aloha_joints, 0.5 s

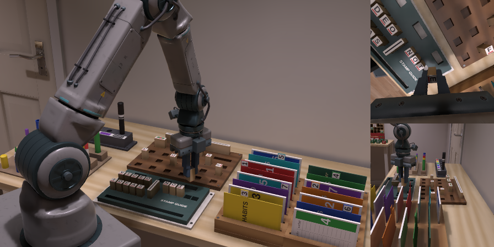R joints 4 34 15 119 -17 29 -62, 491 62 893, 0 0 -100, 100 -8 0, 17. Torso joints 559. Base. Camera -271 -719 1532, 63 66 -41, 73 -69 1
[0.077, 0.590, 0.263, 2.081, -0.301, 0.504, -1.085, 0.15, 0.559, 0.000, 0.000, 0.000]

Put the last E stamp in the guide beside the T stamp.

[0.161, 0.627, 0.333, 2.156, -0.477, 0.425, -1.413, 0.09, 0.559, 0.000, 0.000, 0.000]
